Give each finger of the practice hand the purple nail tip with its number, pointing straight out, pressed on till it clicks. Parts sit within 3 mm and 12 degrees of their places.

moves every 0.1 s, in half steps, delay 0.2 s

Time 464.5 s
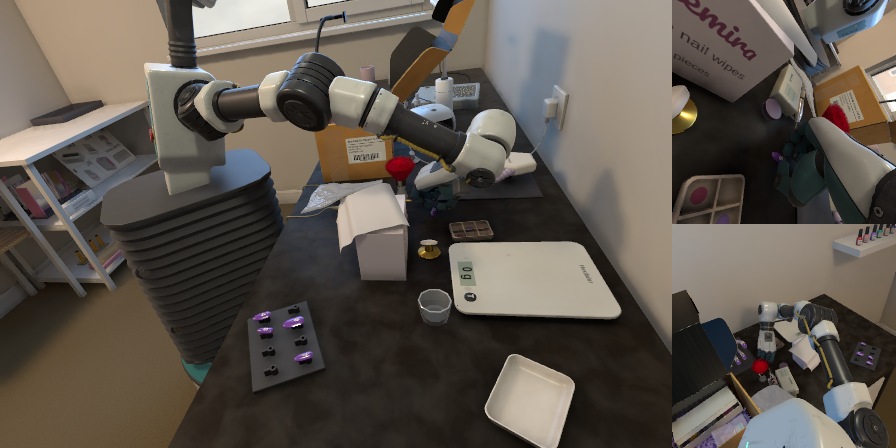C533 R539609424512596524415498553001t517536606i518559607m506543574r490540566l479539559e484533409

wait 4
R496498502
R496502502
R496502502
R496500502
R498498502
R496498502
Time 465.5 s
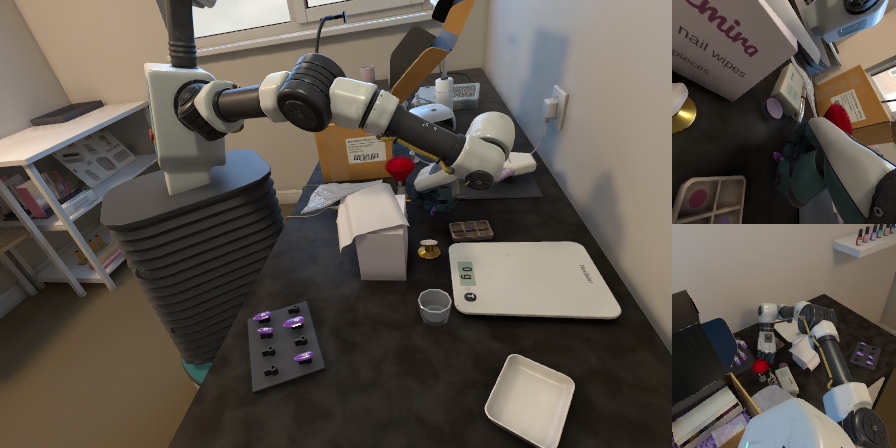C533 R539610424512596524415498553001t517536606i518559607m506543574r490540566l479539559e485534410

R496498502
hold
hold
R496496500
hold
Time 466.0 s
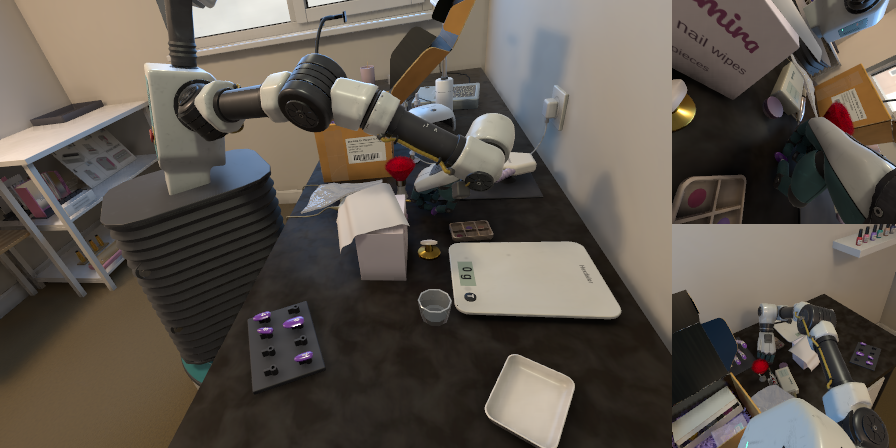C533 R540611424512596524415498553001t517536606i518559607m506543574r490540566l479539559e485534410

hold
hold
Rt500496500i499503500
hold
hold
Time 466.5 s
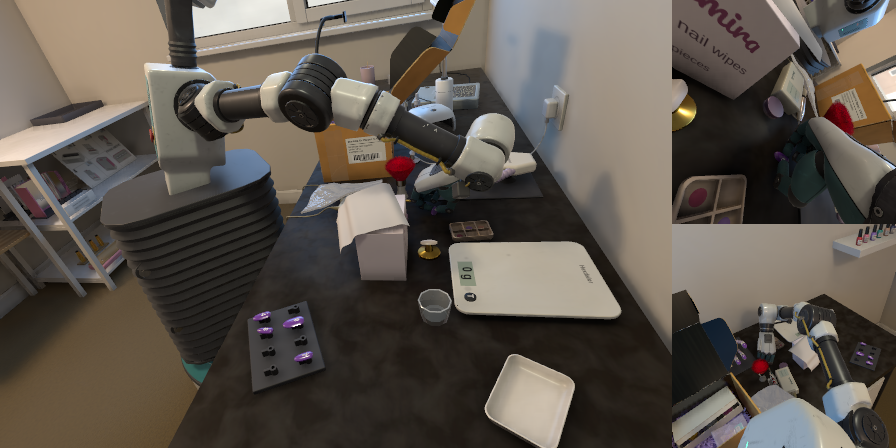C533 R540611424512596524415498553001t517536606i518559607m506543574r490540566l479539559e485534410

hold
R496492500
R496486500
R496484500
R498484500
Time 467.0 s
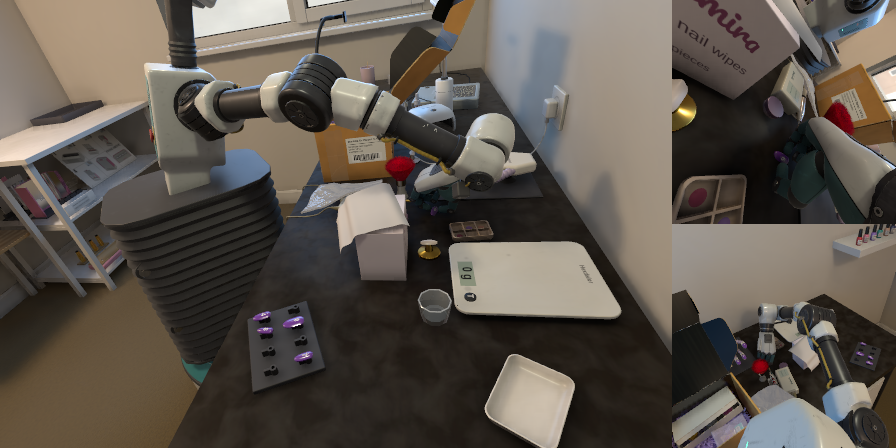C533 R540611424512596524415498553006t517532606i518562608m506543574r490540566l479539559e485534410

R502486498
R506490495
R508494495
R508496495
R506498497
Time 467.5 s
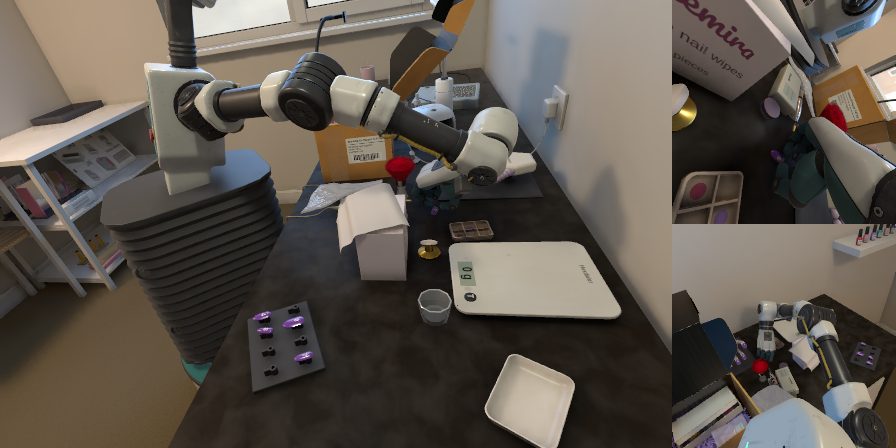C533 R541608423512596524415498553006t517532606i518562608m506543574r490540566l479539559e486534411

R500500500
R494500501
hold
R490498501
R490498503
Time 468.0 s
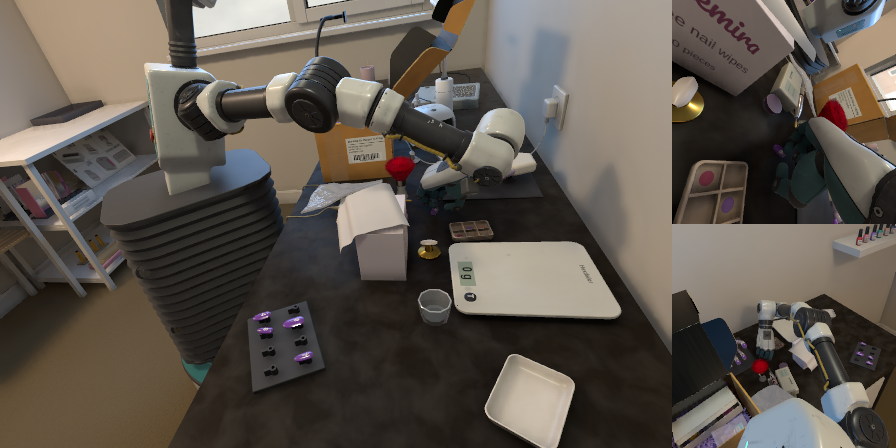C533 R543609423512596524415498553006t517532606i518562608m506543574r490540566l479539559e487535412

R490498503
R492496503
Ri500501501
R494496503
hold
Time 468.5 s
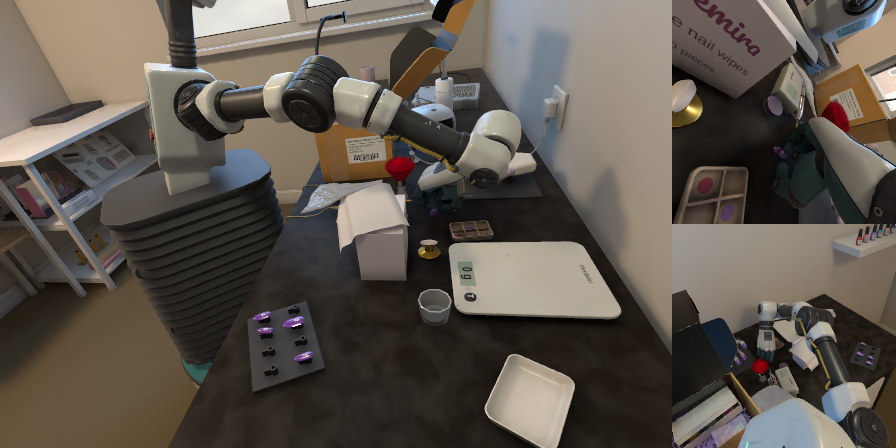C533 R541609423512596524415498553006t517532606i518562607m506543574r490540566l479539559e486535411

hold
hold
hold
hold
R496494500
R496492500i499501501
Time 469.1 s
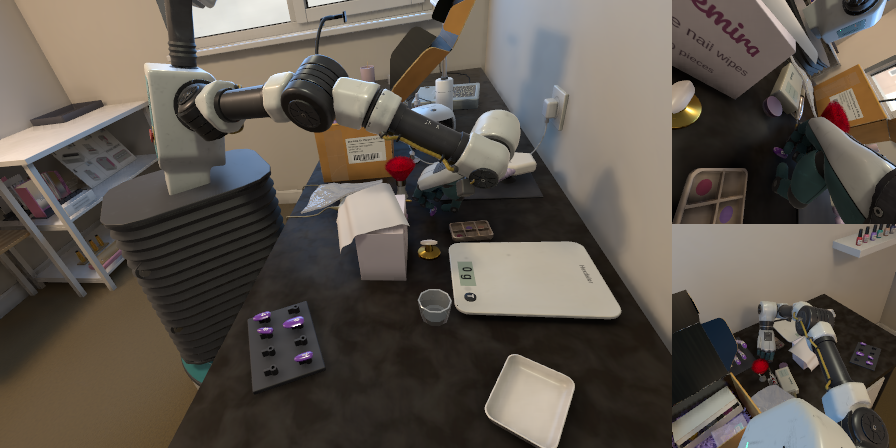C533 R541609423512596524415498553006t517532606i518562608m506543574r490540566l479539559e486534411

R496492502500498502500
R492492505503492506500
R489494507505484508500i500500499
R487498507505478510500
R487500507505478511500
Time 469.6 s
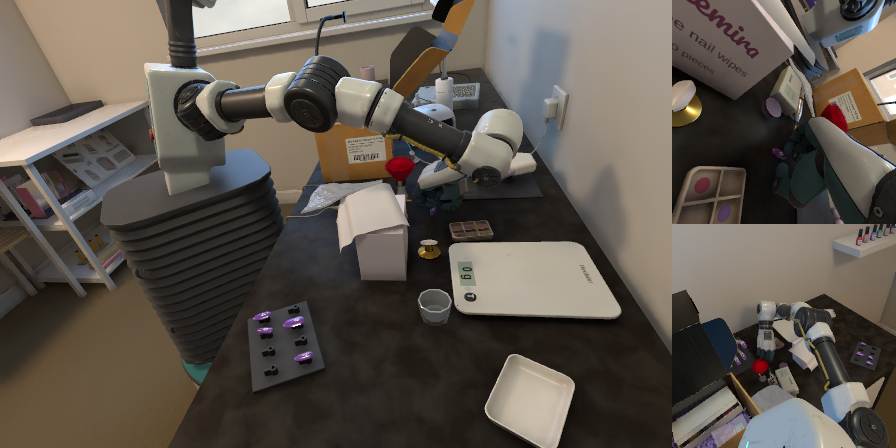C533 R541609423509596526414495550006t517532606i518563609m506543574r490540566l479539559e487535412

R489502505505484510500
R492504503502490504500
R494502503
R494500503
R494498503500500500500
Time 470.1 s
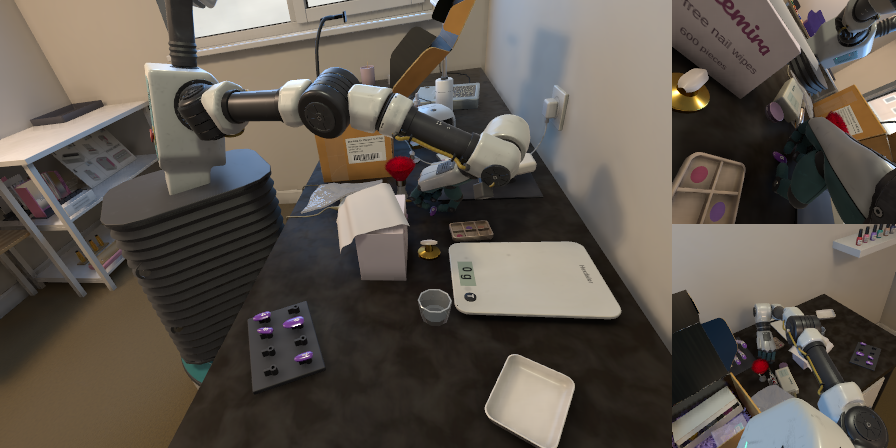C533 R539610424499595530408487537006t517532606i518563608m506543574r490540566l479539559e491541419

hold
hold
hold
R494496501
hold
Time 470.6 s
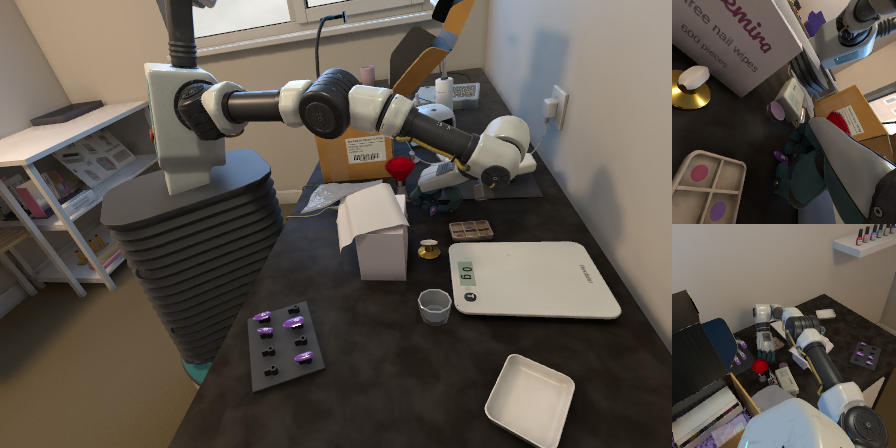C533 R539611424499595530408487537006t517532606i518563608m506543574r490540566l479539559e491541419

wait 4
R494494503
hold
hold
R494496501
hold
Rt500501500i500499500
Rt501503499i501497499m500500497r500501498l500500498
Rt500501500i500499500m500500499r499500500l501500500
Rt500503499i500497499m500500498r500500499l500500499
Rt500499501i500501501m500500502r500500502l500500501
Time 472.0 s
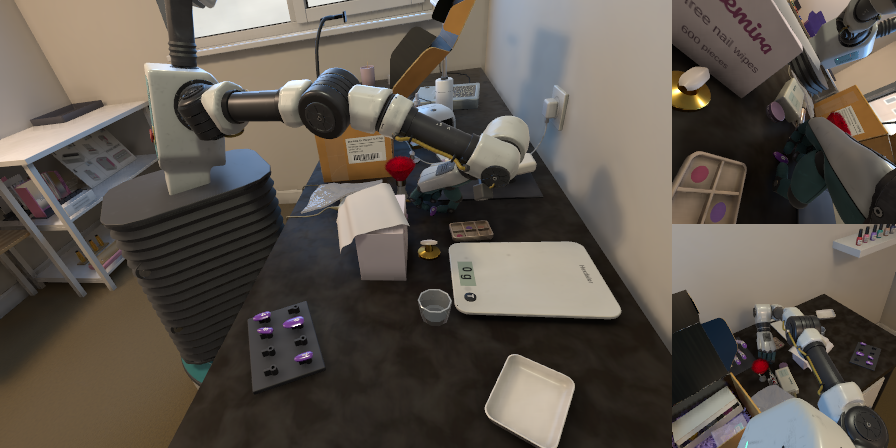C533 R539611424499595530408487537004t518533605i518561607m506543573r490540565l479539558e491541419

Rt500501500i500498500m500500501r500501500
R494494503t500498501i500501501m500500502r500500501
Rt500501499i500497499m500500499r500500499
Rt500500501i500500501m500500501r500500501
Ri500499500
Ri500501500
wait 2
R494496501498502496500
R492496503497502494500
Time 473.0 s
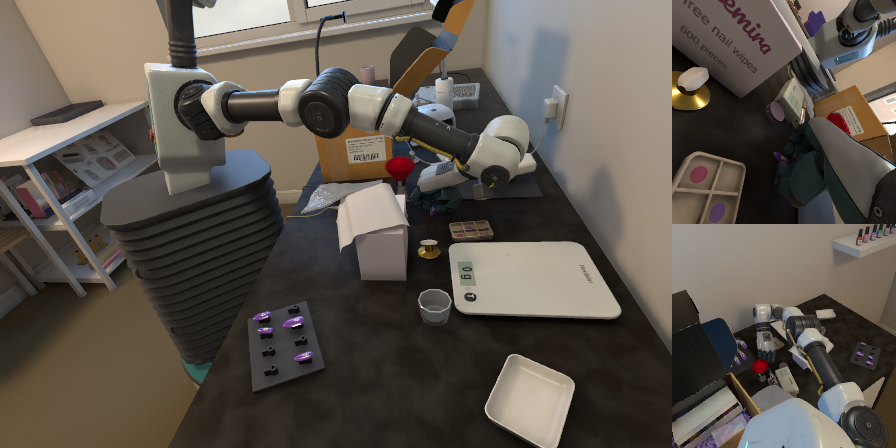C533 R539610425499595530408487537003t518534607i518560608m506543575r490541566l479539559e491541418

R492496503497502492500
hold
R496496502498500496500
R496496502
hold
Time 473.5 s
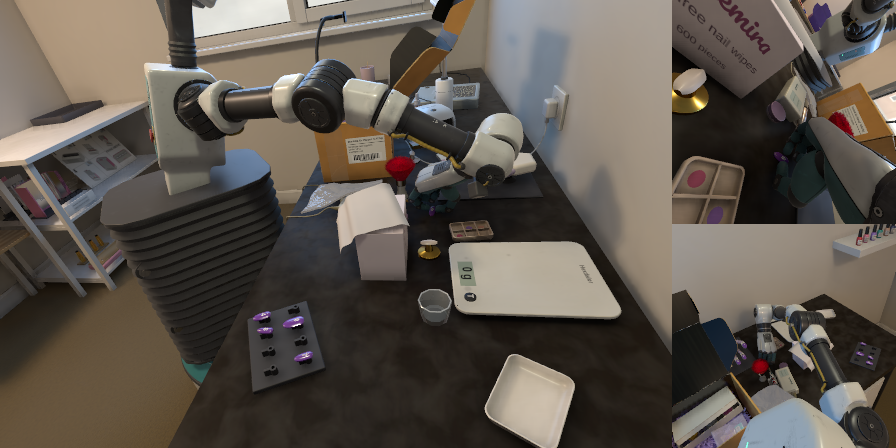C533 R538611424503596528408492538003t518534607i518560608m506543575r490541566l479539559e489537416

hold
hold
hold
R494494501
hold
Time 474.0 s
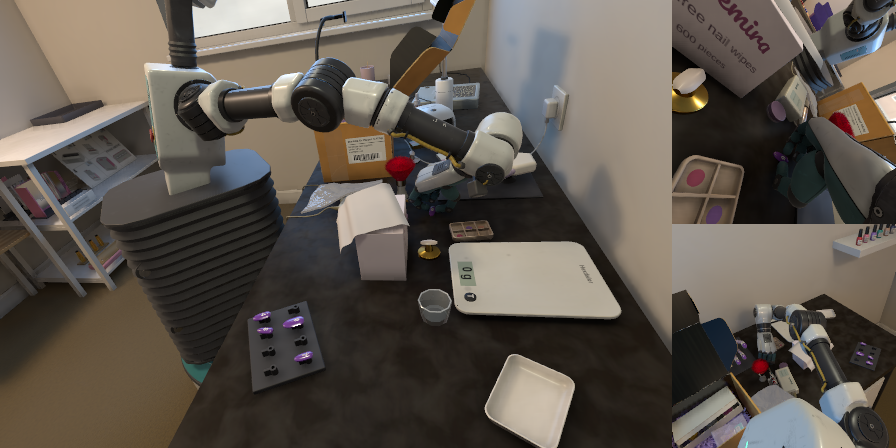C533 R538611425503596527408492538003t518534607i518560608m506543575r490541566l479539559e489537416

hold
hold
hold
hold
hold
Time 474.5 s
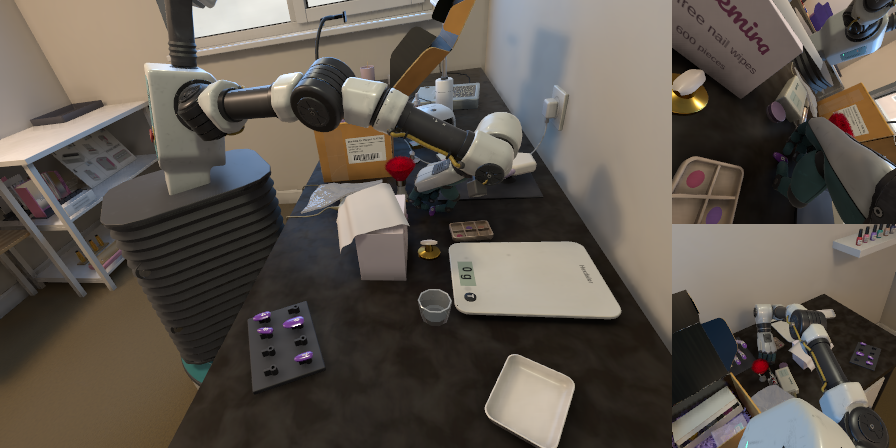C533 R538610425503596527408492538003t518534607i518560608m506543575r490541566l479539559e489536416

Rt500502498i500498499m500500499r500500499
Rt500501499i500498500r500499500
Rt500502499i500498499r500500499
Rt500503499i500497499m500500497r500500497l501500498
Rm500500497
Ri500498499m500500497r500500497l501500497
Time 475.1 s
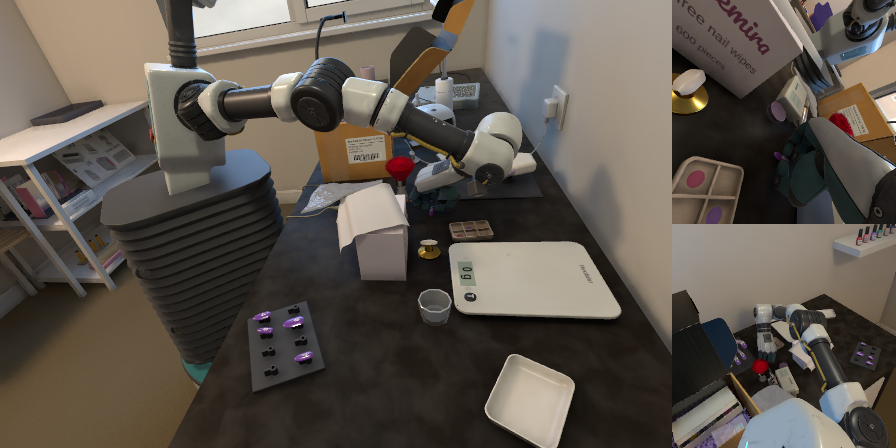C533 R538610425503596527408492538001t518535606i518559607m506543574r490540566l479539559e489536416

Rt500498501i500501501m500500502r500500502l500500502
Rr500500502l500500502
Rt500498502
Rt500499501m500501502r500500501l500500501
hold
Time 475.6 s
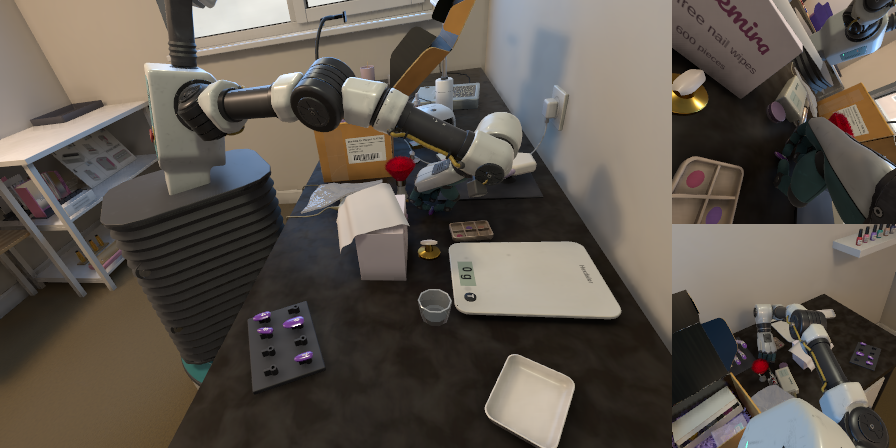C533 R538610425503596527408492538000t518536606i519558607m507543573r490540565l479539559e489536416

hold
Rt500499500i500502501
Rt500496500i499504500
hold
hold
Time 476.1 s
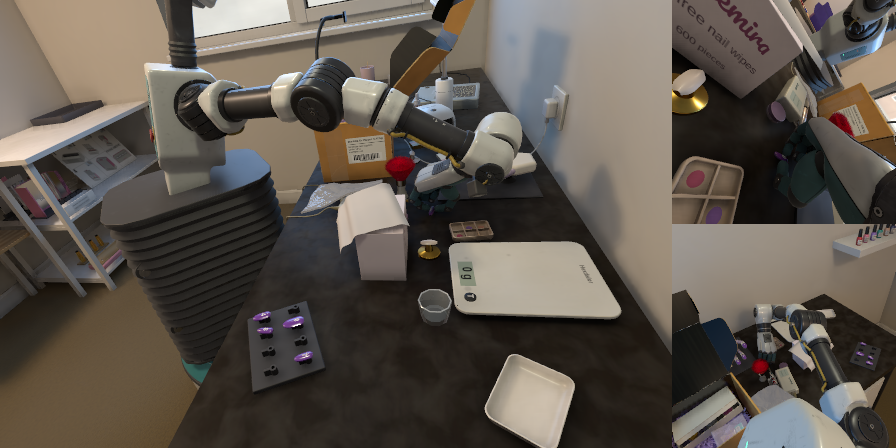C533 R538610425503596527408492538002t518535607i519559608m507544574r490540566l479539560e489536416

hold
hold
hold
hold
hold
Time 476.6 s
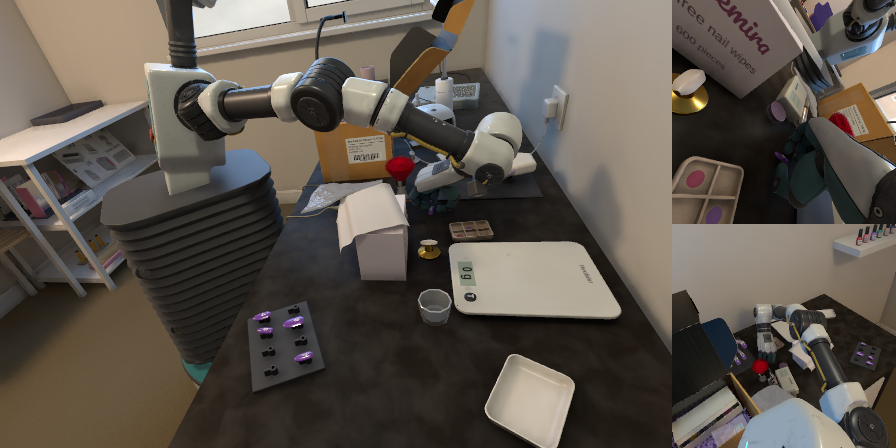C533 R538610425503596527408492538007t518531607i518562608m507544574r490540566l479539560e489536416

hold
hold
hold
hold
hold
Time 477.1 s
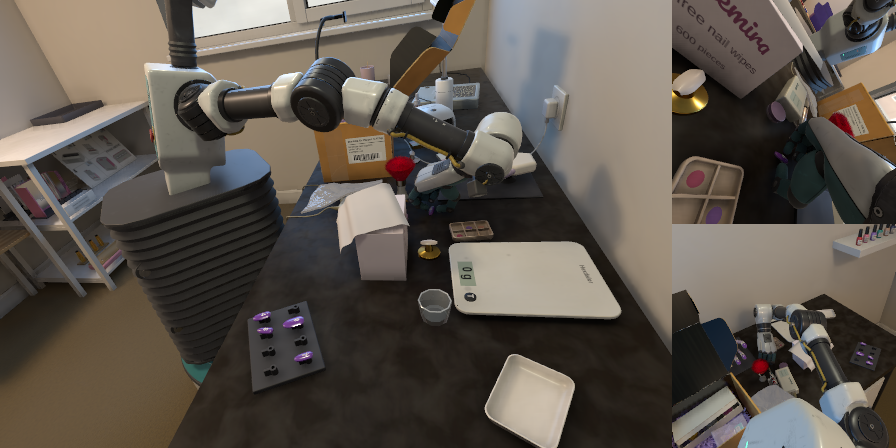C533 R538610425503596527408492538007t518531607i518562608m507544574r490540566l479539560e489536416

hold
R496490502
R496486500
R496484500500502498500
R498484500500506498500
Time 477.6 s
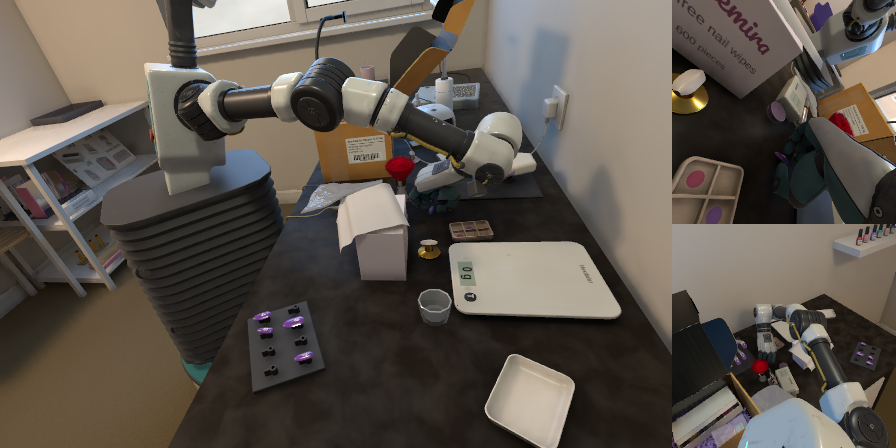C533 R538610425503596527408492538007t518531607i518562608m507544574r490540566l479539560e489536416

R502488500499510494500
R506492497497514492500
R506496495497514490500
R506498497497512492500
R502498498497508494500
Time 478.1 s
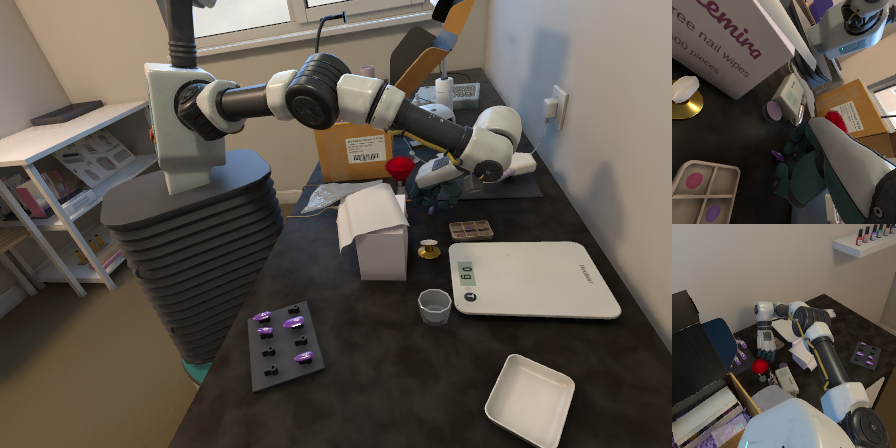C533 R540608424508596526410496544007t518531607i518562608m507544574r490540566l479539560e487534413

R500498500
R496498500
R496498502
R496498500
R498498498
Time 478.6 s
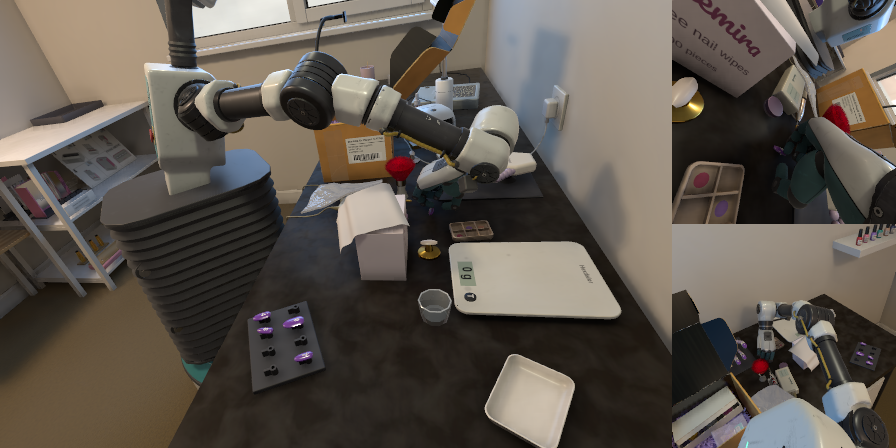C533 R541609423514596524413500549007t518531607i518562608m507544574r490540566l479539560e486533411

R500498498
R500496500
R500496500
hold
hold
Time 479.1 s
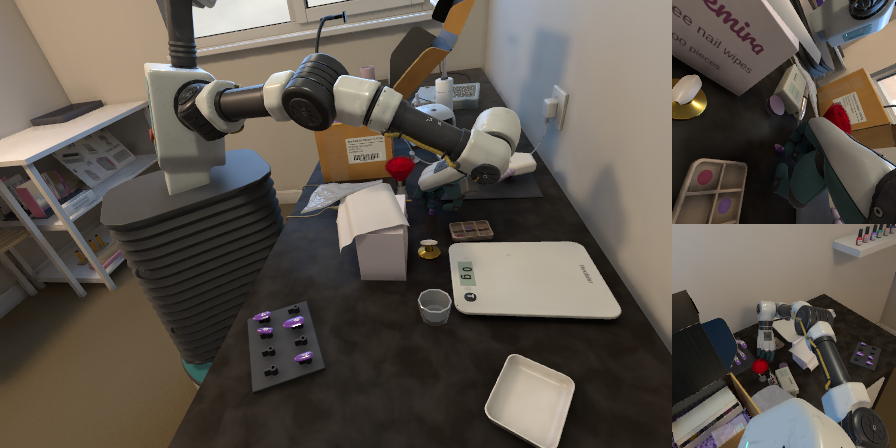C533 R542609423513596524413500549007t518531607i518562608m507544574r490540566l479539560e487534412

R496496500
hold
hold
hold
R496494500
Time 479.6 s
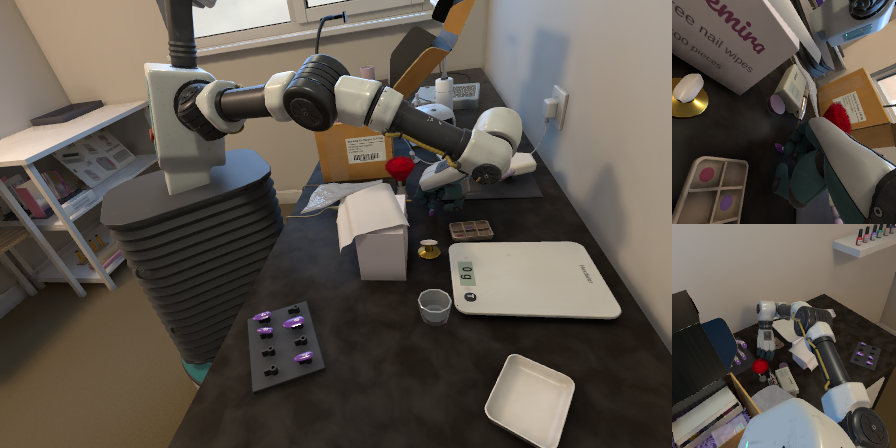C533 R542609423514596524413500549007t518531607i518562607m507544574r490540566l479539560e487535412

R496492500
hold
R494492503
R489492505502496502500
R485494508502490504500
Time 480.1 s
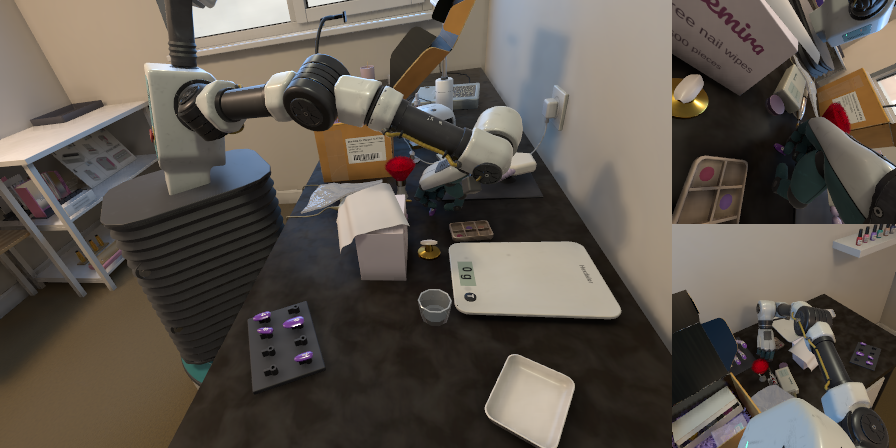C533 R542609423514596524413500549007t518531607i518562607m507544574r490540566l479539560e487534412

R481496508501488506500
R481498508501488506500
R485502506500492504500
R490504505
R494504503500498500500
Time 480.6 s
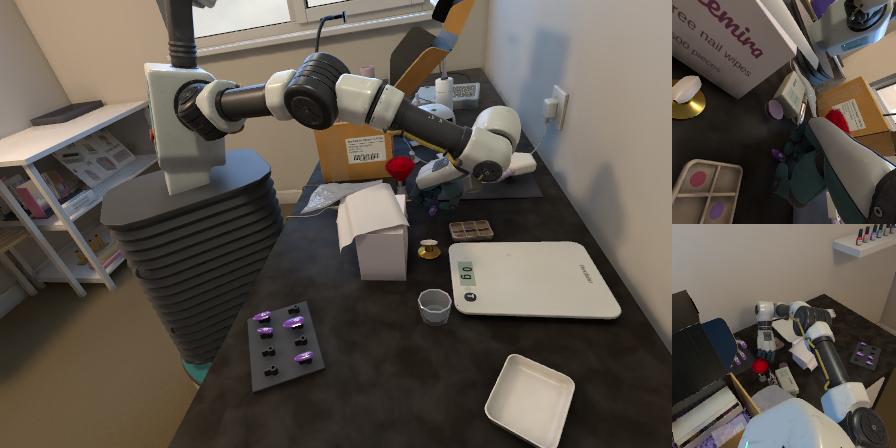C533 R539609424509596526410497543007t518531607i518562607m507544574r490540566l479539560e487534413

R494502503
hold
hold
R496496500
hold
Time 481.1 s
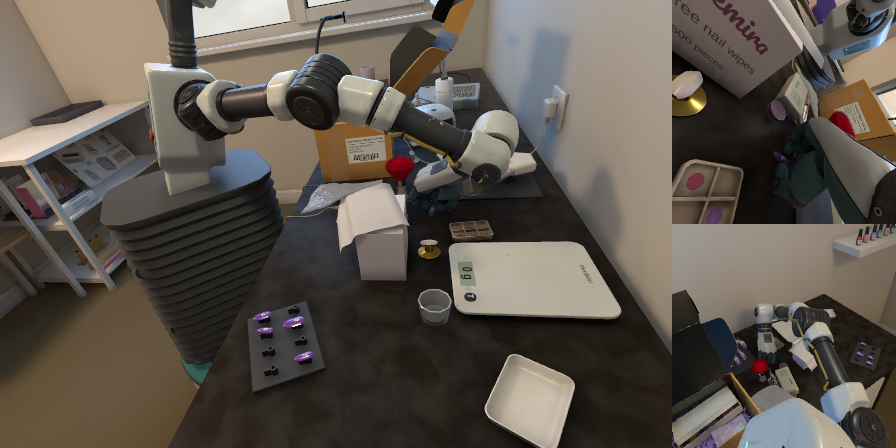C533 R539610424507596526409496540007t518531607i518562607m507544574r490540566l479539560e488535414

hold
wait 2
R496496502500504500500
R496496502500508500500
R496496502500508500500
hold
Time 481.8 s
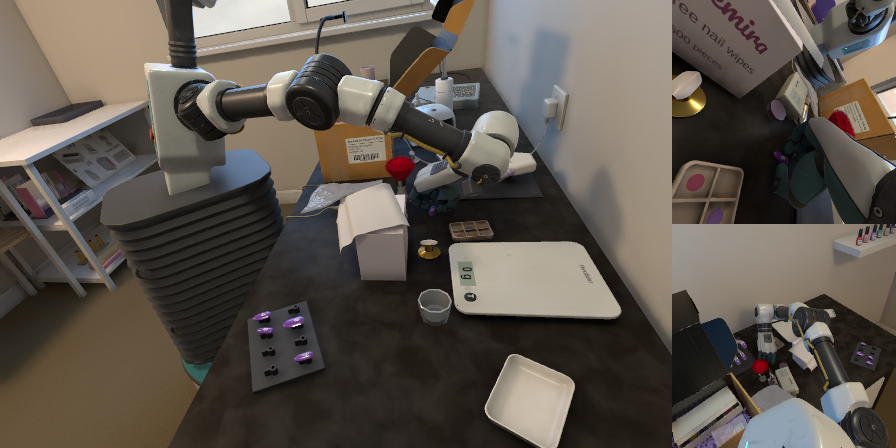C533 R539611425507596526409496542007t518531607i518562607m507544574r490540566l479539560e488535413

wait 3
Rt500505500i501495501
hold
Ri501495500
Rt500501500i500497500
Rt500499499i500497498m500500499l500500499
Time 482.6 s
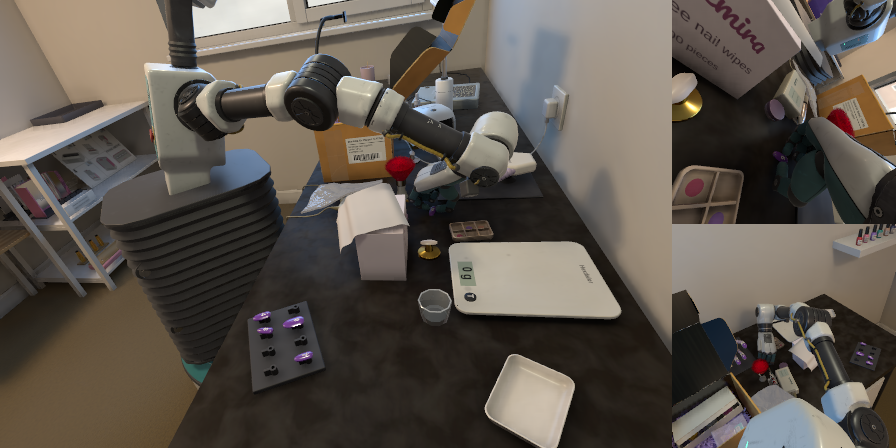C533 R539611425508596526411495544001t518535607i519559609m507544574r490540566l479539560e487534413

Rt500500498m500500497r500500497l500500498
Rt500502498i500496498l501500497
Rm500500497r500500497
R494496501m500500497r500500497l501501498
Rm500500497l500501498
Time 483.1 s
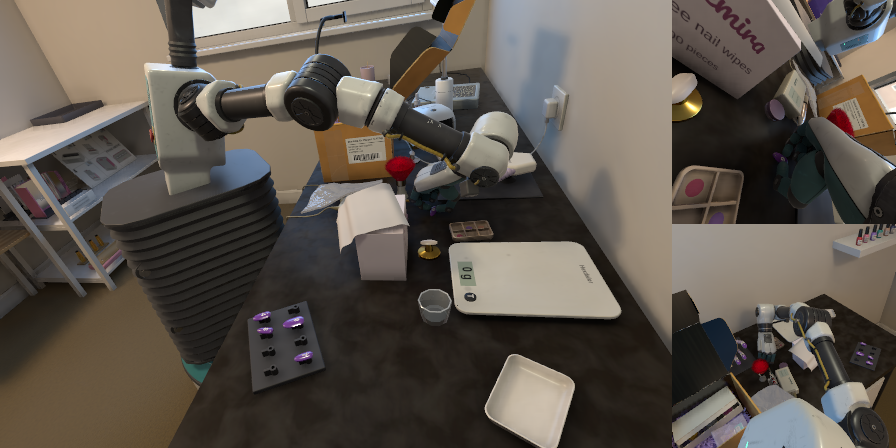C533 R539611425508596526411495544002t517534606i518557608m507544572r490540563l479539557e487535413

R494496503m500500497r500501498
R494496503l500501499
hold
hold
hold
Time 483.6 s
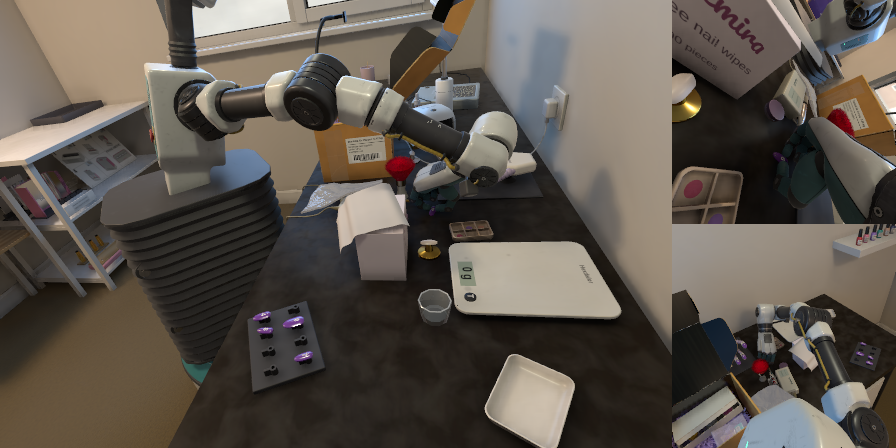C533 R538611425508596526411496544002t517534606i518557608m507544568r491541560l479540555e487534413

hold
R496494500t501503499i501496498m500500499r499501499l500500499
R496492500m500500498r499501498
R496490500t500504499i501495498l500500498
R496486502m500500498r500501498
R496484502
R496482502
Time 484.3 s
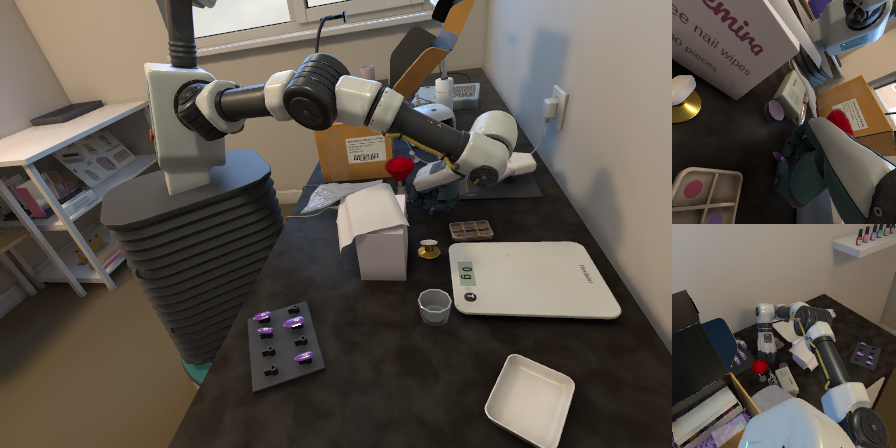C533 R538610425508596526411496544001t518534606i519557609m507544566r490542559l478541553e487534412

R496486500
hold
hold
hold
hold
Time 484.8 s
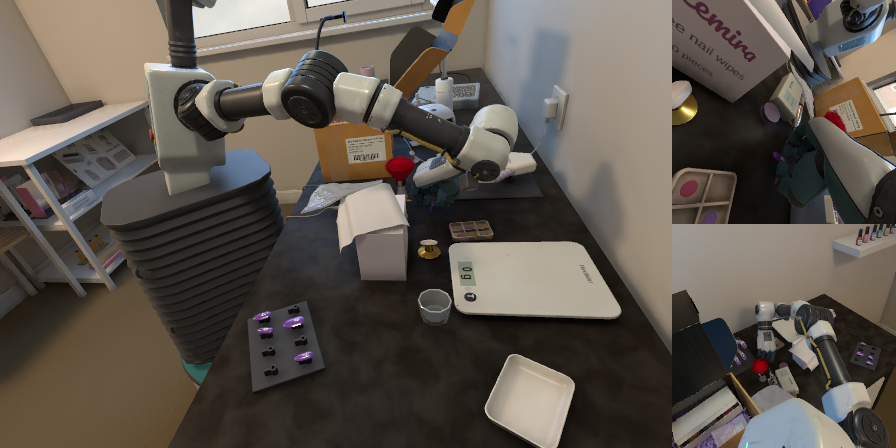C533 R538608425508596526411495544001t518534607i519557609m507544565r490542558l478541552e486533412

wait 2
R496480502500502500500
R498466502498506500500
R500458504496512498500
R501460506494518499500
R503462508494522501500
R507462511494528501500
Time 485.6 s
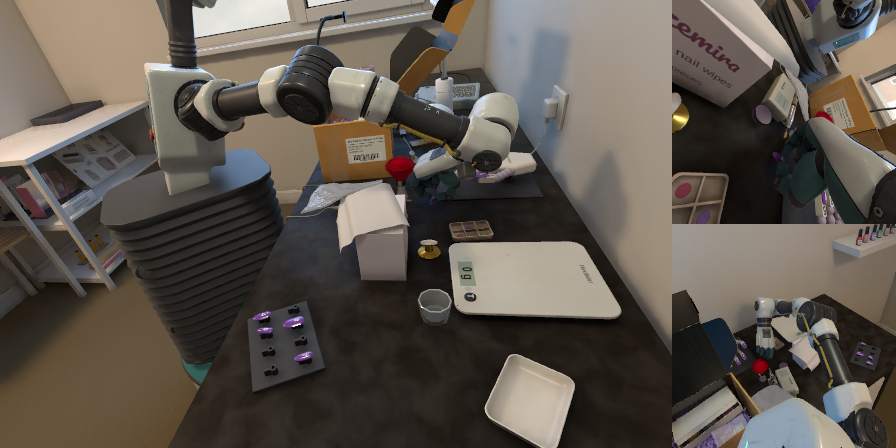C533 R539601425510597523414497551001t518534607i519557609m507544565r490542558l478541552e484530410

R514460521490538503500
R522460532489550505500
R529464545487558507500
R532470555487564509500
R529480559491560509500
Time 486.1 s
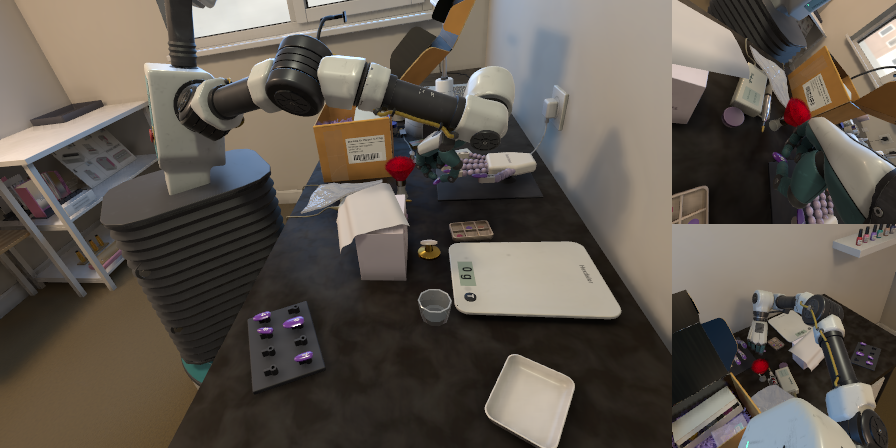C533 R545593431513599510438500578001t518534607i519557609m507544565r490542558l478541552e481525408

R524488558497554506500
R522492556499550506500
R520494556499546506500
R518496554499538506500
R516496553500528504500
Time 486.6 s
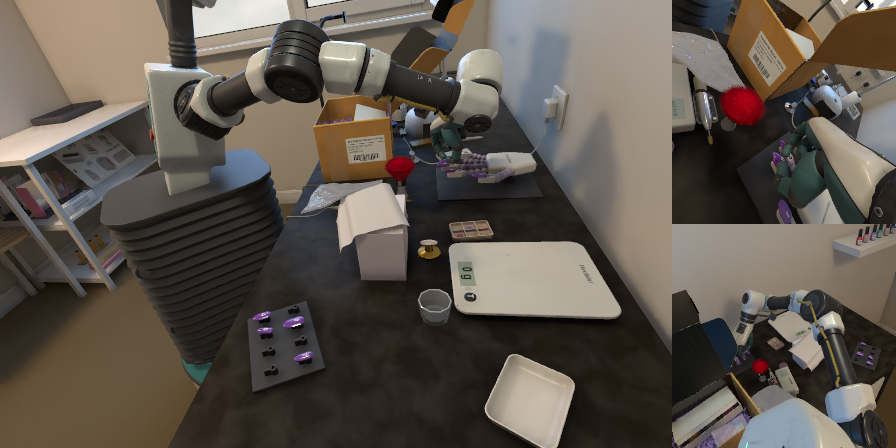C533 R552590445507600500480502598001t518534607i519557609m507544565r490542558l478541552e481520411

R513498545500520504500
R511500541500516504500
R510504535502512502500
R510508533504508502500
R507512527506506503500
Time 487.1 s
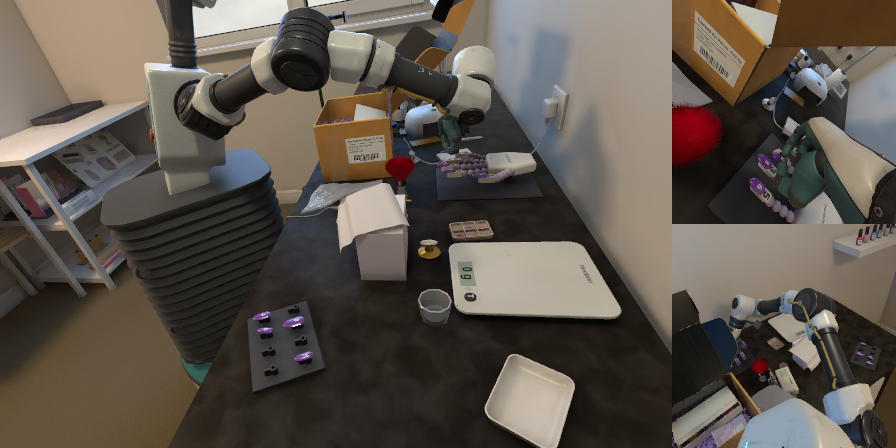C533 R556591456503600499499501600001t518534607i519557609m507544565r490542558l478541552e484518416

R505512524
R502506514504502502500
hold
hold
R496496500
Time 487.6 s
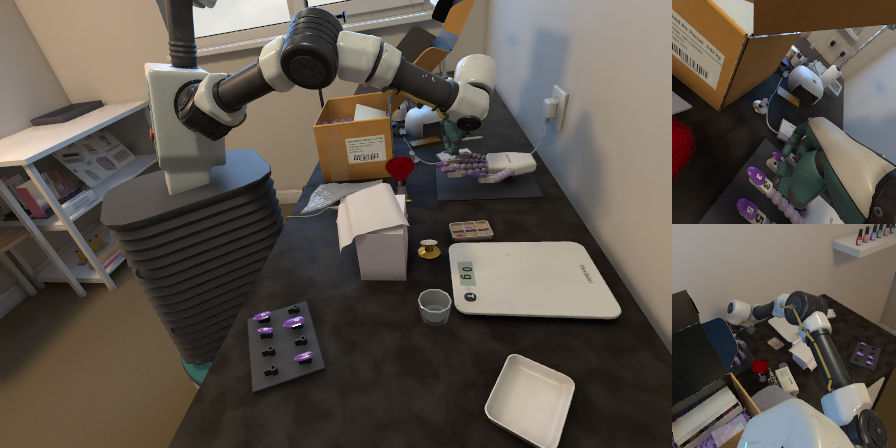C533 R557594461501600502502498600001t518534607i519557609m507544565r490542558l478541552e487518420

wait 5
R498496500
hold
hold
hold
R496500500500500498500
R496506500
R494510501500502498500
R494508503500502498500i501495496l500501500
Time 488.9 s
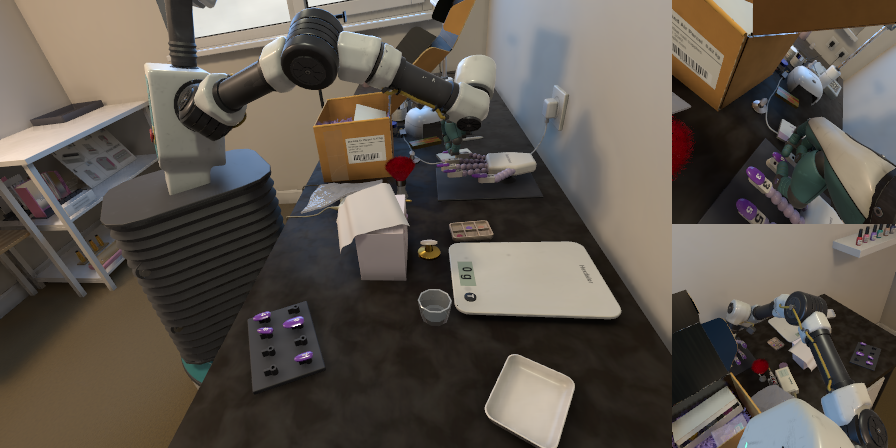C533 R557595461501600502502498600001t518534607i519557609m507544565r490542558l478541552e487519420

R496502502
hold
R498498500
hold
R496496500
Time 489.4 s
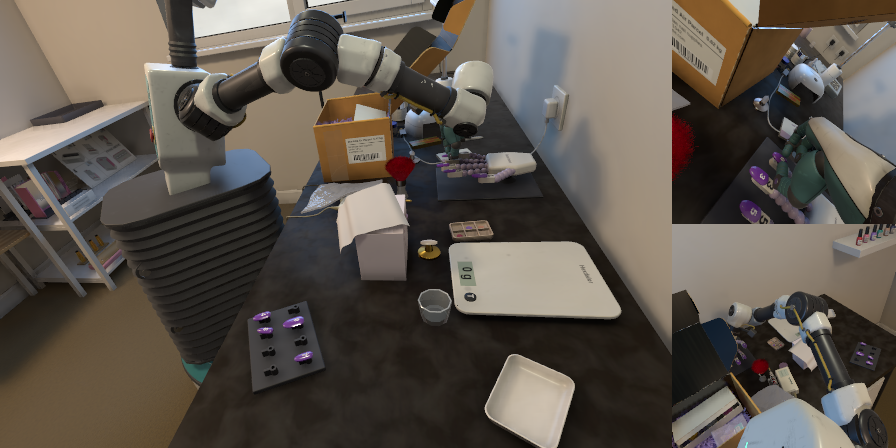C533 R557597461502600502502498600002t518534607i519557608m507544565r490543558l478541552e487519420

hold
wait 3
R496498500498498498500
R496500500494496499500
R496502502
R496504502
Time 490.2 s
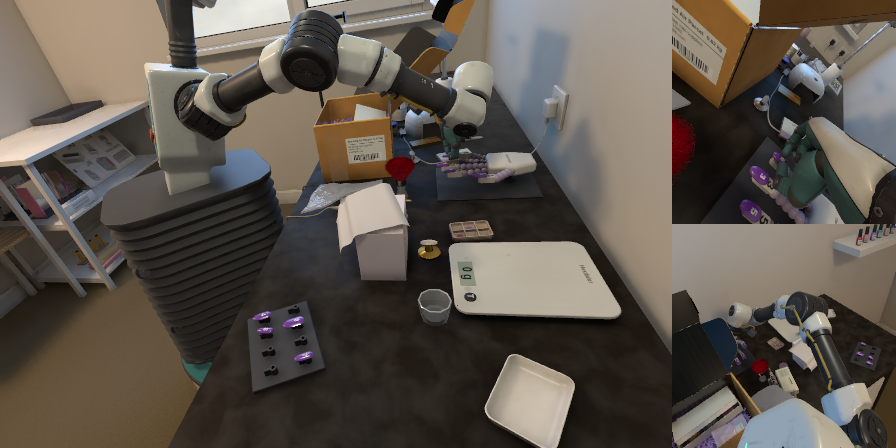C533 R557597461503600502502498600002t518534607i519557608m507544565r490543558l478542552e487519419

hold
hold
hold
R496502500
R496504500
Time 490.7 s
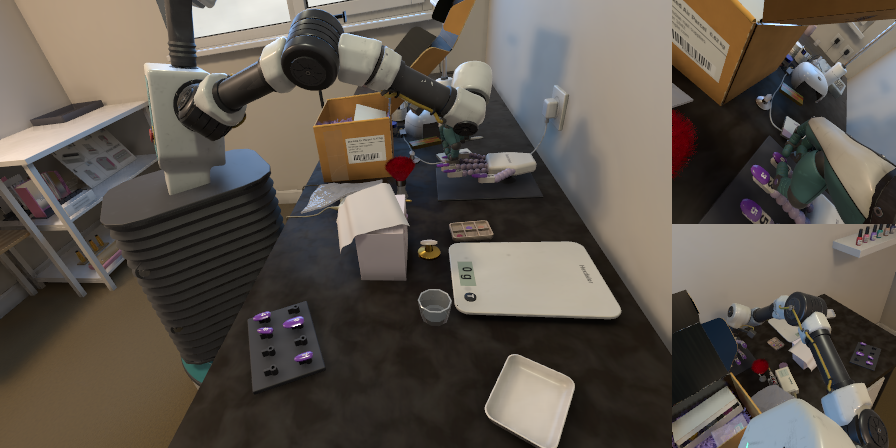C533 R557598461503600500501500600002t518533607i519556607m507544565r490543558l478542552e487519420

hold
R496506500i501496499
hold
hold
hold
hold
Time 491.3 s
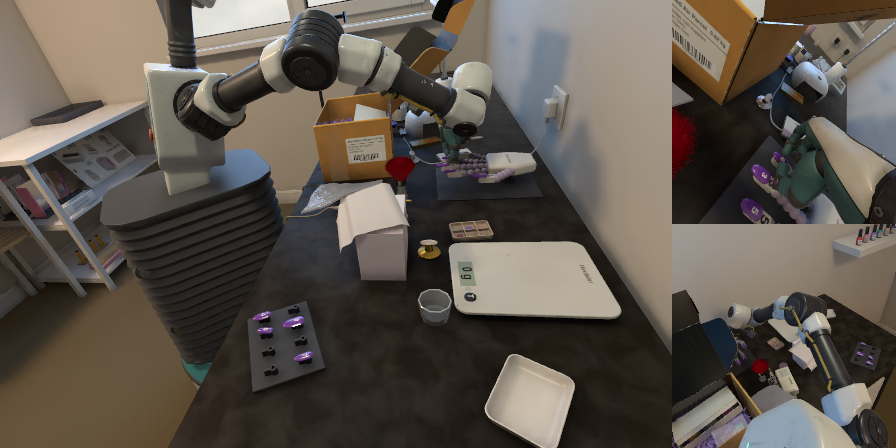C533 R557598461503600500501500600002t518534606i519556608m507544565r490543558l478542552e488519421

R496506500
R496508500m500500501r500500501l501499501
R496510500
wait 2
R496510500
R496512500
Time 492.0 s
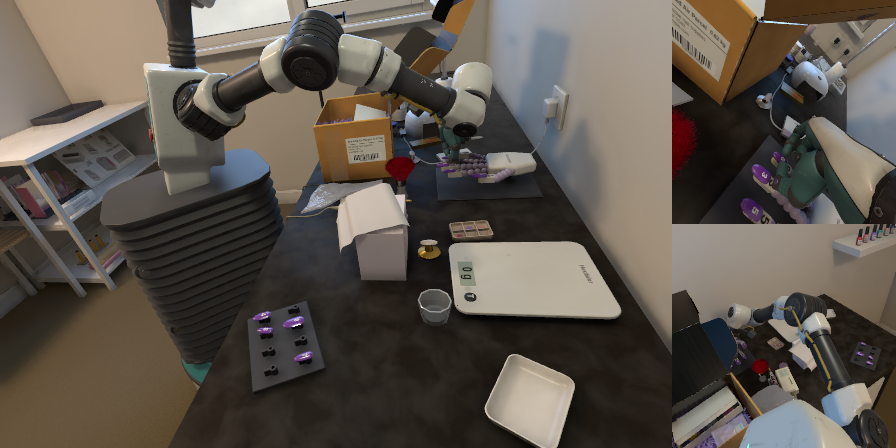C533 R557598461503600500501500600002t518534606i519557608m507544566r490542559l479541553e488520421

R496514500
hold
hold
R496514500r500499500
Rm500500501
